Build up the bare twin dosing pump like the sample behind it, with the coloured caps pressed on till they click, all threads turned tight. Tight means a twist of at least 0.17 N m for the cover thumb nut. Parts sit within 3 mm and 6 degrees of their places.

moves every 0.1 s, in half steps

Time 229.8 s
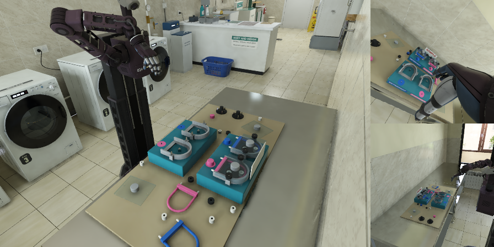C533 R462579488500600500577500436081t513490603i518589604m503590605r489590602l476588586e377527494

R501500502
hold
Ri501500500r500491501l500498501
Rm501500500r500464495l502480506
Ri502500500m502500500r502446473l505455497
Rr502457456l506449473
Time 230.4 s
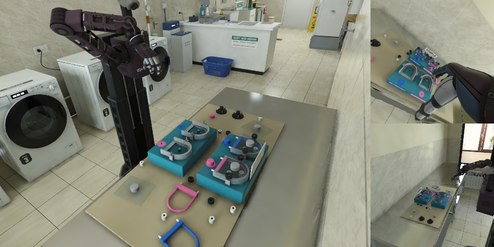C533 R462579488500600500577500436081t513490603i519589604m504590605r490553596l478565591e377527494

Rl503468461
Rl502490471
Rl500500486
Rr500500496l501500495
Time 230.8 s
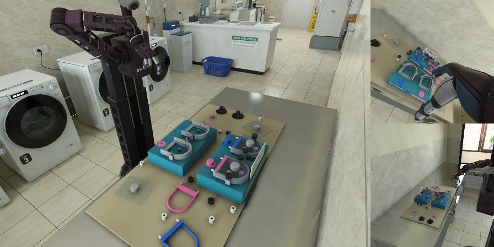C533 R462579488500600500577500436081t513489603i520589604m505590605r491533560l482533554e377527494

Rr500500498l500500498e499488513
Rr500500498l500500499e503468532
Rr500500499e505456548
Re508452554
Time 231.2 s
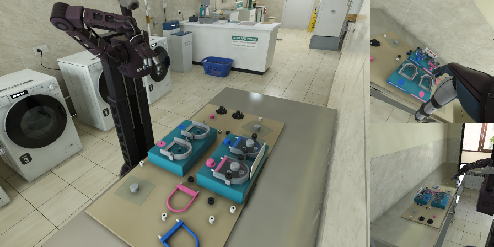C533 R462579488500600500577500436081t513489603i520589604m505590605r491533557l482533551e378522500

Re511454557
Rr500501499e510466545
hold
hold
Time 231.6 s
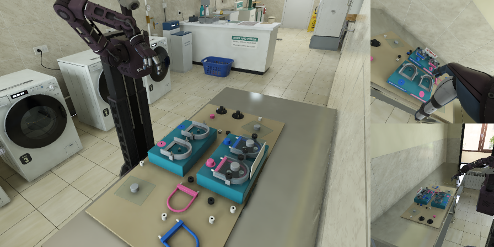C533 R462579488500600500577500436081t513489603i520589604m505590605r491534556l482533550e380515508

hold
B501501502
B503503508
B508507518
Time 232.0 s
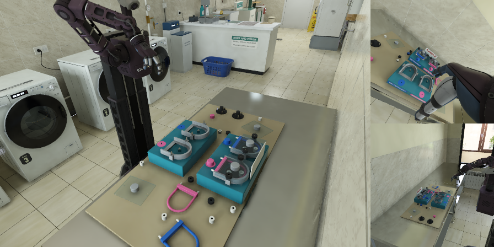C533 R463578488500600500577500436081t513489603i520589604m505590605r491534556l482533550e381515508

B513511530
B517516541
B521520551
R507500502 B524523558
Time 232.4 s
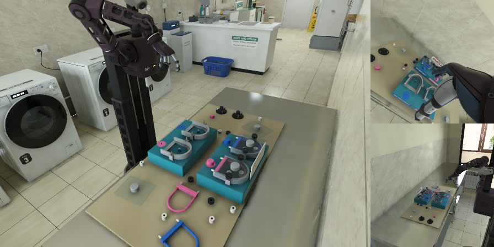C533 R485579496500600500584500446081t513489603i520589604m505590605r491534556l482533550e401515506

B527526566
B529529571
B531530575
B531531578
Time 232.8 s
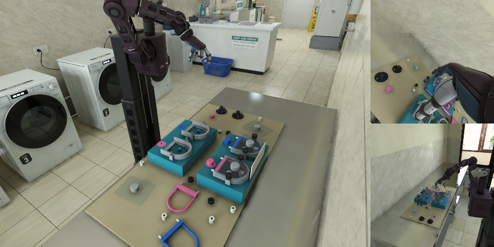C533 R520579516500600500594500465081t513489603i520589604m505590605r491534556l482533550e436515508

B531531578
B531532578
B531530576
B529528571
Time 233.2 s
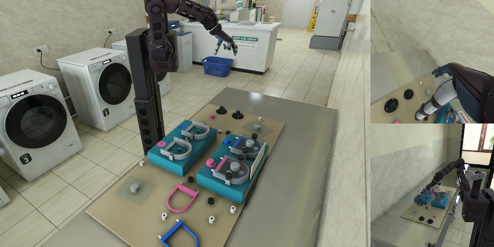C533 R554579546500600500599500488081t513489603i520589604m505590605r491534556l482533550e474515519

B527526565
B524524560
B520520551
B517516541
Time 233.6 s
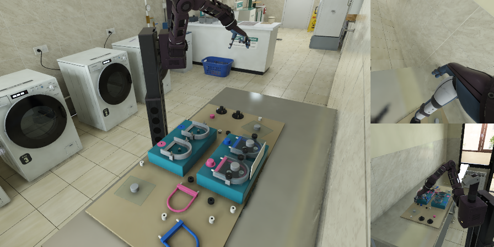C533 R575579575500600500600500506081t513489603i520589604m505590605r491534556l482533550e500515532

B513512531
B509507521
B504503510
hold
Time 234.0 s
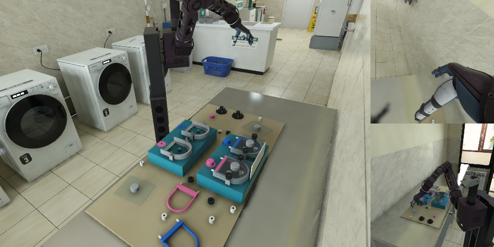C533 R581579586500600500599500513081t513489603i520589604m505590605r491534556l482533550e509515539

hold
hold
hold
hold
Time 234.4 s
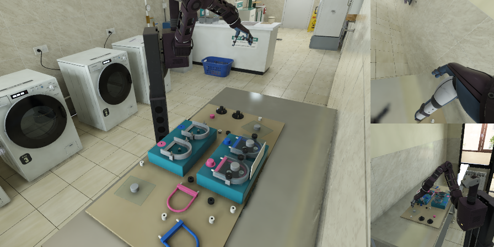C533 R580578586500600500599500513081t513489603i520589604m505590605r491534556l482533550e509515539

hold
hold
R489522489500492500500t500503501i500496501m500496500e504528462
R478548473500482500500t500512501i500485501m500488500e510562421
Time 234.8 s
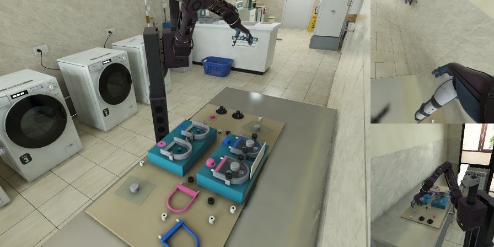C533 R580580585500600500599500515081t513490603i520588605m505589605r491534556l482533550e510517537

R466578451500472500500m500488500e504596391
R459596439500466500500t500512500i500489500m500488500e488616387
R452602438500464500500t500511500i500489500m500488500e472628398
R451604441498462501500t500513500i500490500m500488500e457622416
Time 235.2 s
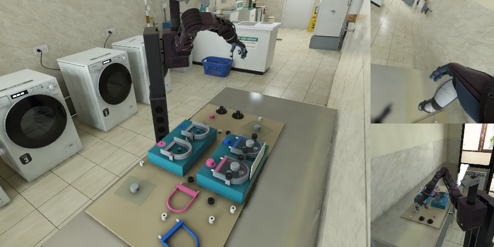C533 R572598573500600501593500536055t513505605i520571606m505573605r491534556l482533550e507539515

R454600446498464501500t500506500i500499500m500498500e446586446
R455598448498464501500t500501500i500498500m500498500e446536477
R456598446498464501500t500503500i500497500m500497500e453504494
R455604440498464501500t501518497i499488498m500489498r500500498l501501498
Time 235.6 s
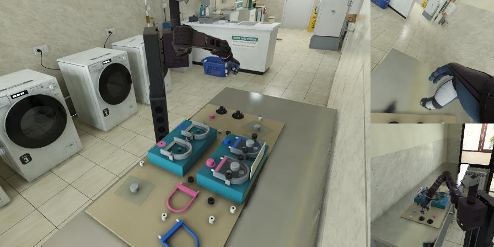C533 R563618562500600501581499559042t513511605i520566606m505567605r491534556l482533550e497550508

R453606434498464501500t500502500i500498500m500498500r501500500l501500500
R453606434498464501500t500499500m500500501r500500501
R458600443498466501500m500503501r500500501l500500501
R465586456498468501500
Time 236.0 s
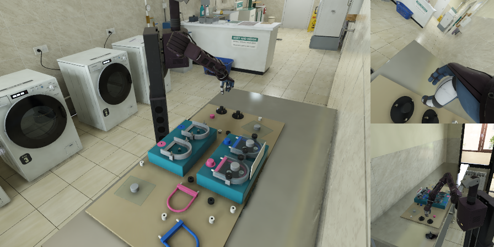C533 R554639549501600501564499576035t513516604i520563606m505564606r492534556l482533550e492557505

R476570471496476501500t500499500
R486554485498484501500
R495538495498490501500
R498524501
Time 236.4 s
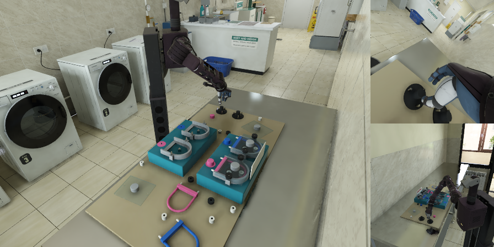C533 R550650545500600501555499584036t513515604i520563606m505564605r492534556l482533550e493565503

R501512502
hold
hold
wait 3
R501498504
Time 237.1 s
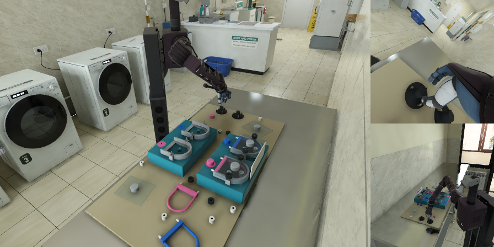C533 R550653545500600500553500585036t513515604i520563606m505564605r492534556l482533550e494566503

hold
hold
R497524503
R495544503t500505500i500494500m500495500
